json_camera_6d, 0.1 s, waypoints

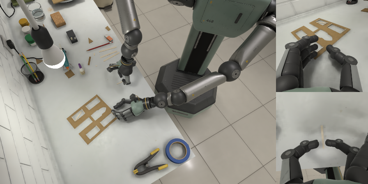R -87 -70 1082, -21 51 83, -47 -80 37, 14, tips 0 -16 129, 23 102 129, 0 15 131, -23 103 129. L -108 92 995, -95 22 23, -3 -77 64, 20, tips 0 20 145, 23 -18 147, 0 -18 147, -23 -18 147. Camera 962, 1 -46 -89
{"right": {"position": [-0.087, -0.070, 1.082], "rotation": [-0.856, 0.316, -0.409, -0.472, -0.799, 0.372], "gripper": 0.014, "thumb": [0.000, -0.016, 0.129], "index": [0.023, 0.102, 0.129], "middle": [0.000, 0.015, 0.131], "ring": [-0.023, 0.103, 0.129]}, "left": {"position": [-0.108, 0.092, 0.995], "rotation": [-0.317, -0.598, -0.736, -0.029, -0.770, 0.637], "gripper": 0.020, "thumb": [0.000, 0.020, 0.145], "index": [0.023, -0.018, 0.147], "middle": [0.000, -0.018, 0.147], "ring": [-0.023, -0.018, 0.147]}}

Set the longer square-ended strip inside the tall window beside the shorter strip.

{"right": {"position": [-0.087, -0.065, 1.097], "rotation": [-0.856, 0.317, -0.408, -0.473, -0.799, 0.372], "gripper": 0.014, "thumb": [0.000, -0.016, 0.129], "index": [0.023, 0.102, 0.130], "middle": [0.000, 0.015, 0.131], "ring": [-0.023, 0.103, 0.128]}, "left": {"position": [-0.108, 0.096, 1.001], "rotation": [-0.325, -0.583, -0.744, -0.030, -0.780, 0.625], "gripper": 0.020, "thumb": [0.000, 0.019, 0.145], "index": [0.023, -0.018, 0.147], "middle": [0.000, -0.018, 0.147], "ring": [-0.023, -0.018, 0.147]}}
